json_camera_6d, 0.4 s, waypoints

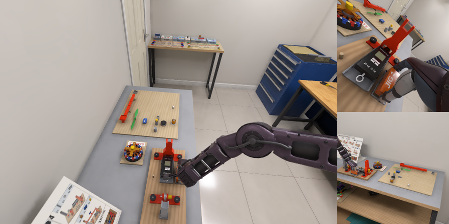R 55 290 741, -4 75 66, 7 -66 75, 68, tips 14 0 106, 19 82 106, 5 80 105, -8 36 47, -18 35 43. Base. Camera 1614, 4 -75 -66
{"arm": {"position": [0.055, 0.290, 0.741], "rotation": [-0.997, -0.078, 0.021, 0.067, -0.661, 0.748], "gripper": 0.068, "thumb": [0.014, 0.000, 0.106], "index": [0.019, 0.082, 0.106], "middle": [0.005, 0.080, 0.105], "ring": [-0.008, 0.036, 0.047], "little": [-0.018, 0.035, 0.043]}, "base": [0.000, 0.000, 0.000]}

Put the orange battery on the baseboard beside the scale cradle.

{"arm": {"position": [0.056, 0.295, 0.746], "rotation": [-0.997, -0.072, 0.015, 0.059, -0.661, 0.748], "gripper": 0.054, "thumb": [0.013, 0.017, 0.107], "index": [0.019, 0.075, 0.108], "middle": [0.005, 0.067, 0.104], "ring": [-0.008, 0.036, 0.047], "little": [-0.018, 0.035, 0.043]}, "base": [0.000, 0.000, 0.000]}
